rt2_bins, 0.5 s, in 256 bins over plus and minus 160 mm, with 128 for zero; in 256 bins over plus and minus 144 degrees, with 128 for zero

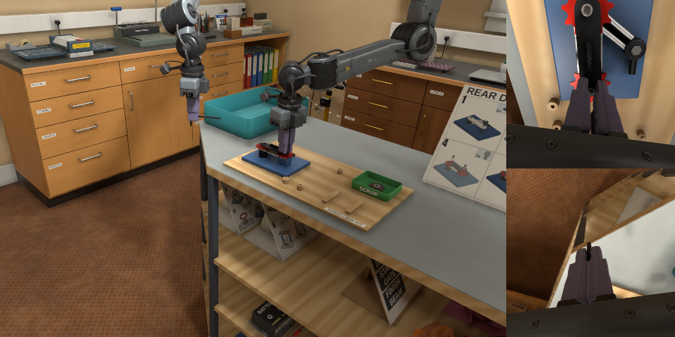R 490 -225 992, 0 0 -100, -85 -52 0, 4. L 380 42 940, 0 -1 -100, -97 23 0, 9. Base. Camera 1254 641 1409, -69 -56 -46, -65 76 4

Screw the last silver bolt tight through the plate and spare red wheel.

0 128 128 128 128 128 128 255 128 128 128 128 128 95 244 128 128 128
